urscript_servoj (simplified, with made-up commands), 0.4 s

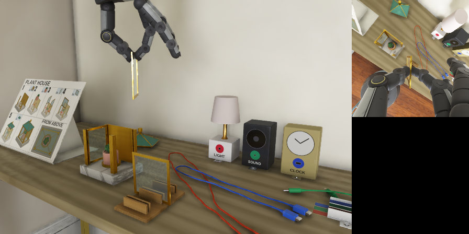R joints 27 35 13 129 44 -3 8, 625 -128 350, 34 0 -94, 34 -93 12, 0, tips 0 -11 175, 30 95 176, 0 9 177, -30 97 176. Torso joints 810. Camera 66 -447 318, 92 35 -19, 36 -93 0
servoj([0.4682, 0.6060, 0.2337, 2.2565, 0.7628, -0.0517, 0.1360])
rq_move(255)
set_thumb([0.000, -0.011, 0.175])
set_index([0.030, 0.095, 0.176])
set_middle([0.000, 0.009, 0.177])
set_ring([-0.030, 0.097, 0.176])
set_torso([0.810])

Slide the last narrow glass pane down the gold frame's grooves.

servoj([0.1947, 0.6539, 0.0668, 2.2007, 1.1158, -0.1008, 0.2141])
set_thumb([0.000, 0.001, 0.170])
set_middle([0.000, -0.010, 0.168])
